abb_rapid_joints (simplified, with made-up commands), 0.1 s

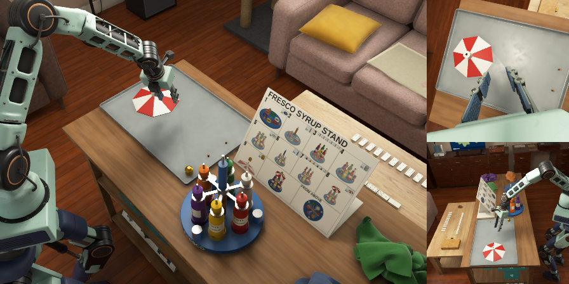R joints -60 45 -31 99 59 33 -66, 493 398 147, 19 31 -93, 85 -52 1, 45. Torso joints 363. Base. Camera 376 -715 1184, 16 63 -76, 97 -26 -1
MoveAbsJ [-60.1,44.8,-31.2,98.8,58.7,32.6,-66.4], v10, fine, tool0;
g_MoveTo 45.2;
Set_torso [363.3];
Set_base [0.0,0.0,0.0];

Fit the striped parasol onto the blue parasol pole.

MoveAbsJ [-65.4,49.1,-32.8,94.3,59.5,33.2,-59.9], v400, fine, tool0;
